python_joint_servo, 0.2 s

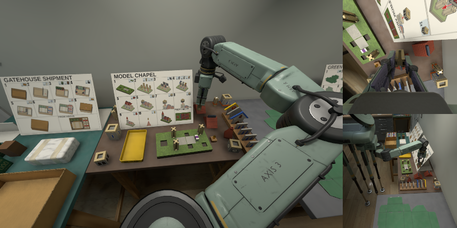R joints 71 115 -83 89 -65 97 131, 708 -203 996, 0 0 -100, 94 -35 0, 21. Torso joints 610. Base. Head -5 43. Camera 239 -7 1345, 73 -7 -68, -9 -100 0
arm.servo_j([1.246, 2.003, -1.446, 1.548, -1.138, 1.691, 2.282])
arm.gripper.move(0.021)
torso.move(0.610)
base.move(0.000, 0.000, 0.000)
head.move(-0.089, 0.746)

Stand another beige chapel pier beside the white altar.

arm.servo_j([1.327, 2.006, -1.344, 1.708, -1.103, 1.713, 2.243])
arm.gripper.move(0.000)
